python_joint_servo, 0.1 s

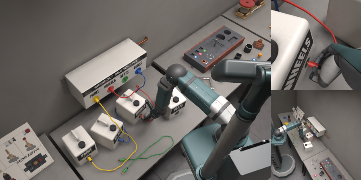R joints -27 72 105 -20 104, 492 258 39, 12 72 -68, 41 -66 -63, 3, tips 17 34 107, 18 59 109, 7 45 62. Torso joints 805. Base. Camera -317 564 1469, 58 -18 -79, -30 -95 0
arm.servo_j([-0.480, 1.254, 1.834, -0.345, 1.811])
arm.gripper.move(0.003)
arm.move_thumb(0.017, 0.034, 0.107)
arm.move_index(0.018, 0.059, 0.109)
arm.move_middle(0.007, 0.045, 0.062)
torso.move(0.805)
base.move(0.000, 0.000, 0.000)

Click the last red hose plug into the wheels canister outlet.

arm.servo_j([-0.480, 1.254, 1.828, -0.342, 1.811])
arm.gripper.move(0.000)
arm.move_thumb(0.020, 0.058, 0.092)
arm.move_index(0.023, 0.036, 0.092)
